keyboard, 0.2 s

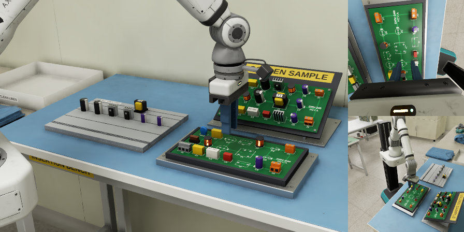R 106 450 996, 0 100 0, -51 -1 -86, 25. Base. Camera 553, -2 39 92, 100 5 0

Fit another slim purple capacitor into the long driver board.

> a29 f1 w37
